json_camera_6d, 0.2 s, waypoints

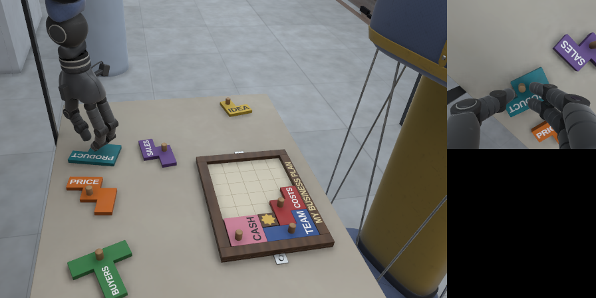R -308 -30 950, -1 79 61, 84 34 -42, 23, tips 0 -23 177, 15 22 178, -15 22 178. Camera 620, 6 -79 -61
{"arm": {"position": [-0.308, -0.030, 0.950], "rotation": [0.542, -0.509, 0.669, 0.840, 0.340, -0.422], "gripper": 0.023, "thumb": [0.000, -0.023, 0.177], "index": [0.015, 0.022, 0.178], "middle": [-0.015, 0.022, 0.178]}}

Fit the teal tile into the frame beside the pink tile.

{"arm": {"position": [-0.308, -0.026, 0.952], "rotation": [0.542, -0.509, 0.669, 0.840, 0.341, -0.422], "gripper": 0.015, "thumb": [0.000, -0.018, 0.177], "index": [0.015, 0.017, 0.178], "middle": [-0.015, 0.018, 0.178]}}
